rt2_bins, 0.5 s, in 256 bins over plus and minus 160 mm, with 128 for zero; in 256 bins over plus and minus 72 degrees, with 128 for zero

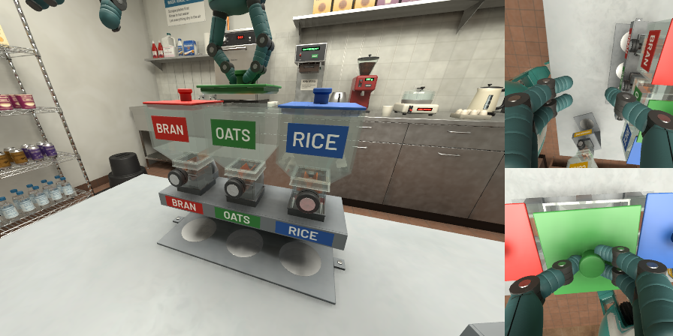R 542 19 368, -2 -5 -100, -34 -94 5, 12, tips 0 -15 145, 12 14 146, -12 15 146. L 419 165 422, -6 1 -100, 94 -35 -6, 36, tips 0 27 145, 12 -26 147, -12 -26 147. Base. Head 0 23. Camera 201 0 341, 92 0 -39, 0 -100 0

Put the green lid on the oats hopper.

0 132 126 119 128 127 127 255 128 128 128 128 128 128 128 128 128 128 128 128 128 128 128 182 128 128 128 128 128 128 128 128 128 128 128 128 128 128
